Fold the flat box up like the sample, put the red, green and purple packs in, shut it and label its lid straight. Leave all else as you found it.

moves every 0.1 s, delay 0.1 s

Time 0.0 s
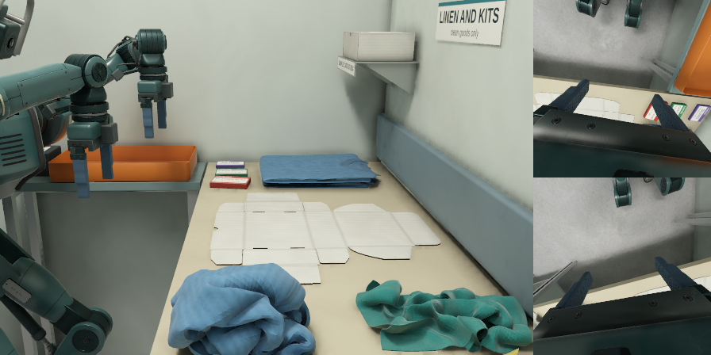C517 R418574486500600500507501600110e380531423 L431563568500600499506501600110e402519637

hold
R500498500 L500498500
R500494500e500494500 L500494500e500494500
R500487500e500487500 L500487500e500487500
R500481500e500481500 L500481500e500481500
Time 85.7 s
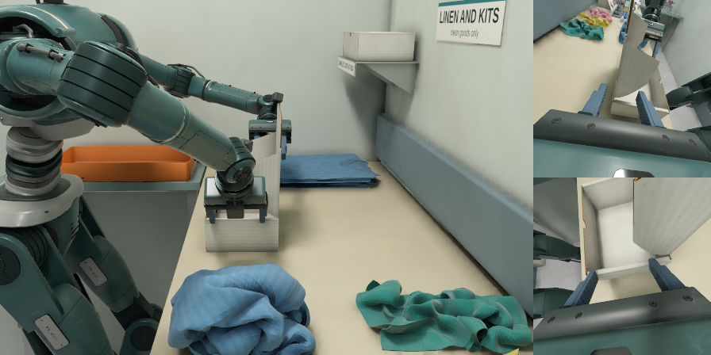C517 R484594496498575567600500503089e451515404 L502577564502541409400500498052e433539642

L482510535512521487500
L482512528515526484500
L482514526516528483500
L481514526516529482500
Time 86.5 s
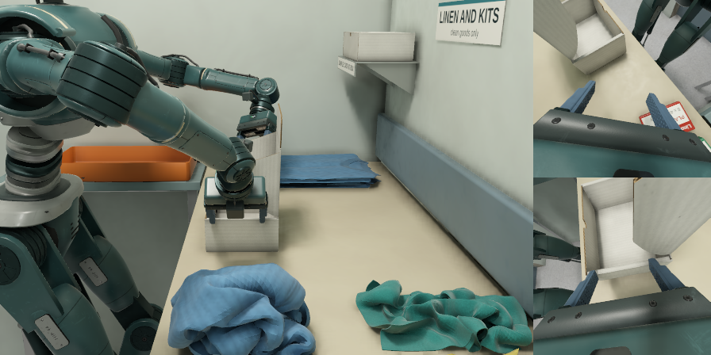C517 R484594496498575567600500503089e451515404 L485586591475577441429527565090e429532646

L484512527516528482500e486487509
L485512527516528482500
L486512526516528482500
L487511526516527482500
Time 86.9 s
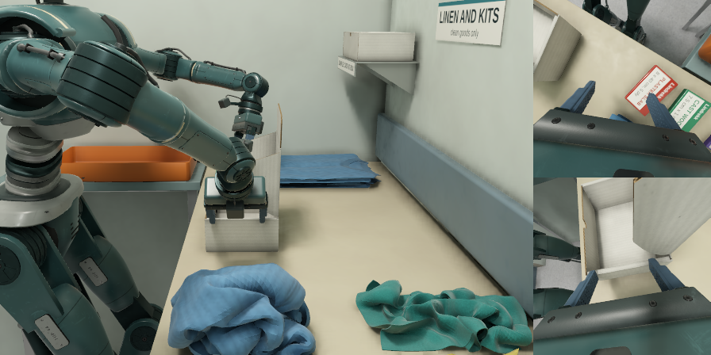C517 R484594496498575567600500503089e451515404 L478591602479594472469521593090e423527650

L489509523514525484500
L491508519512520488500
L495505513508513492500
L498503506504506496500
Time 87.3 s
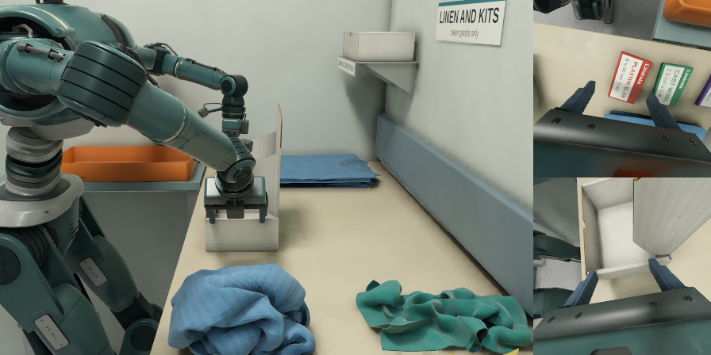C517 R484594496498575567600500503089e451515404 L473595612496600497507503600090e414523653

L500502502501502499500
hold
L501500500500500500500
hold
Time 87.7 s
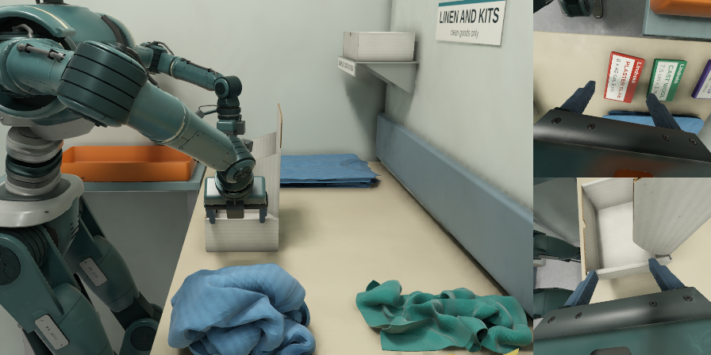C517 R484594496498575567600500503089e451515404 L472595614500600500513500599090e412523654

hold
hold
L501522500500500500497
L501541499
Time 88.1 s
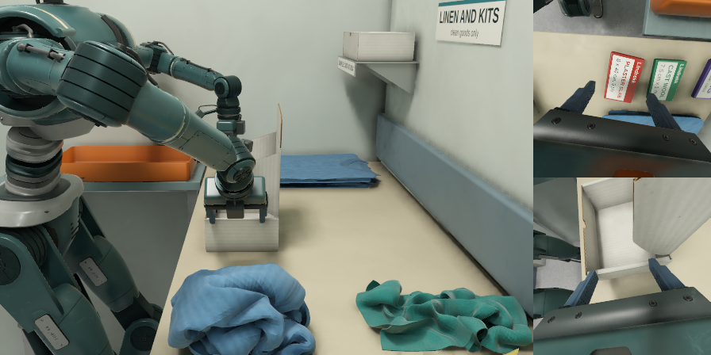C517 R484594496498575567600500503089e451515404 L472595614501600501513499599090e412522654

L501542499500500501497
L502527500
L501514500
hold
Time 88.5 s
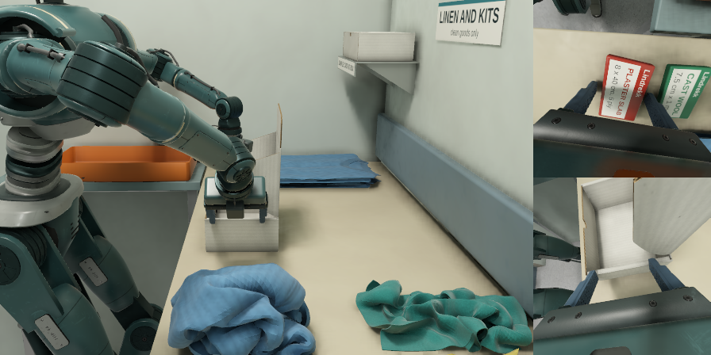C517 R484594496498575567600500503089e451515404 L472610614499600501514499599084e415528652

hold
L501500500500499500497
hold
L501501500500500500497
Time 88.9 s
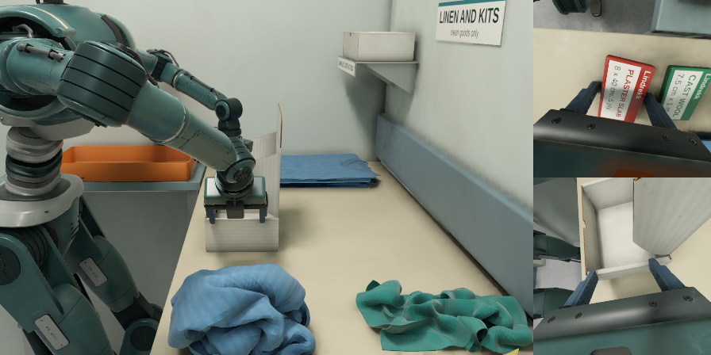C517 R484594496498575567600500503089e451515404 L472611614500600501513499599081e415528652

hold
L501500500500500500497
hold
L501500500500500500497
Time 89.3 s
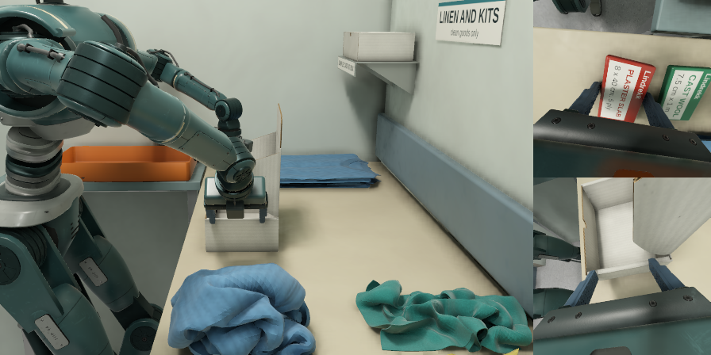C517 R484594496498575567600500503089e451515404 L472611614500600501513499599075e415528652

hold
L501501500500500500497
hold
L500501500500500500497
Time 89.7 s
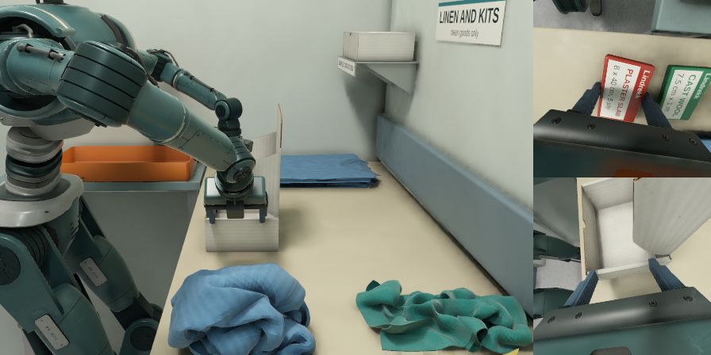C517 R484594496498575567600500503089e451515404 L472611614500600501513499599070e415528652

hold
hold
L501501500
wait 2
L501483499
L500467494
L499462477500498500500
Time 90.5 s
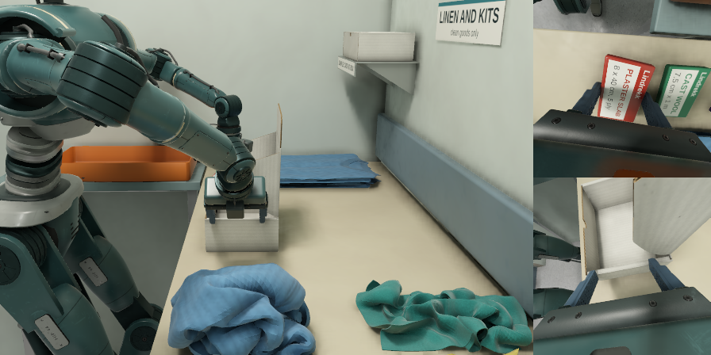C517 R484594496498575567600500503089e451515404 L472606613500600501513499599070e414527652

L496469459500495501500
L496474447500493501500e527505492
L496479443500493500500
L496482441500494500500
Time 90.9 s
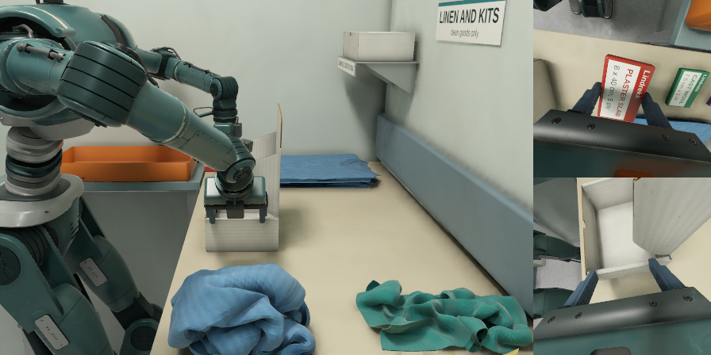C517 R484594496498575567600500503089e451515404 L471593596500600501506499600070e420527651

L496483439499494500500
L498487439499495500500
L499493437
L501498437500499501500e549516454
